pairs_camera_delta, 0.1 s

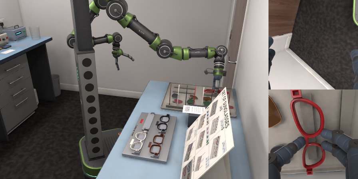R 517 3 1570, 2 90 44, 27 -43 86, 25, tips 0 -21 145, 12 20 147, -12 20 146. L -75 -216 2092, 55 75 37, -83 52 18, 126, tips 0 75 145, 12 -74 147, -12 -74 147. Base. Camera 1652, -2 -90 -44

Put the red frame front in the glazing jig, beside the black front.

R: position x=-4 y=-25 z=-15 rotation rx=+0.4 ry=+3.9 rz=-1.6 grip=-15 thumb thumb_x=+0 thumb_y=+5 thumb_z=-1 index index_x=+0 index_y=-4 index_z=-1 middle middle_x=+0 middle_y=-4 middle_z=-1 | L: position x=+0 y=+0 z=+0 | base forward=+0 left=+0 turn_left=+0.0
